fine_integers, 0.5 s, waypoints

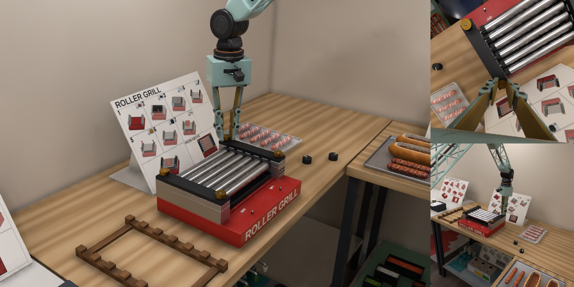R 913 5 143, 0 0 -100, 62 79 0, 25. Base. Camera 195 1043 688, 54 -73 -42, -80 -60 1
91304,502,14341,-10261,-29677,-7,2473,0,0,0

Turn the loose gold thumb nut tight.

91323,496,14346,-21481,-22912,-17,5,-2,0,0
